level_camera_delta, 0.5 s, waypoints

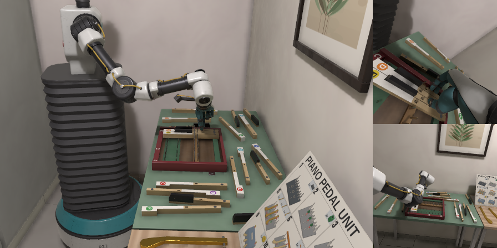R 78 599 1284, 8 100 3, 6 -3 100, 17, tips 15 31 125, 24 63 125, 7 63 125, -10 40 63, -22 40 58. Base. Camera 665, 1 42 91, 100 -2 0

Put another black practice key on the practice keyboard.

R457473544501490504502t500499500i500501500m500501500r500500503l501499502 B500500500
